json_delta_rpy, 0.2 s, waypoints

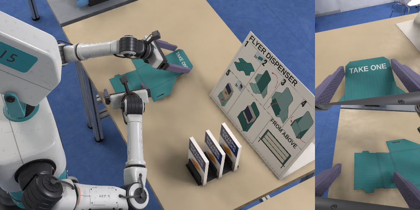R 440 217 20, 12 78 -61, 99 -17 -2, 128. L 683 248 51, 79 0 -62, 0 -100 0, 115. Base. Camera 99 -971 1573, 22 55 -80, 92 -39 -1

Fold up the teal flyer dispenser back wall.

{"right": {"position": {"x": -1.0, "y": -0.7, "z": -6.2}, "rotation": {"roll": -0.5, "pitch": 1.5, "yaw": -0.3}}, "left": {"position": {"x": 3.8, "y": 0.4, "z": -10.7}, "rotation": {"roll": 0.0, "pitch": 1.5, "yaw": 0.1}, "grip": 0.95}, "base": {"forward": -0.1, "left": 0.0, "turn_left": 0.0}}
